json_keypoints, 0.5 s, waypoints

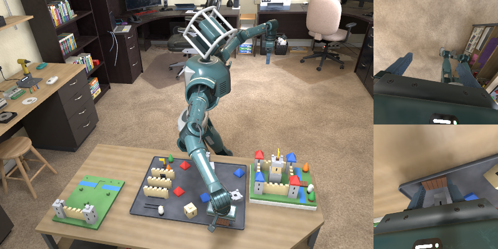R 238 -707 23, 1 31 -95, -100 4 0, 54. L 358 342 315, 0 0 -100, 0 -100 0, 110. Base. Camera 331 -1427 1006, -24 79 -57, 96 26 -5
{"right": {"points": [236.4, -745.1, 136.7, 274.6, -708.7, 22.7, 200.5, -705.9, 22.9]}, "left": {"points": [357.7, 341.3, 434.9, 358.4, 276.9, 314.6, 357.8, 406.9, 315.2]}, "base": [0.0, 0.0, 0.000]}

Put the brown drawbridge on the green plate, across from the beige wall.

{"right": {"points": [235.1, -745.0, 162.4, 268.5, -709.1, 48.4, 205.2, -705.6, 48.6]}, "left": {"points": [358.1, 342.0, 435.2, 358.0, 276.7, 315.3, 358.1, 406.7, 315.0]}, "base": [-0.5, 0.8, 0.001]}
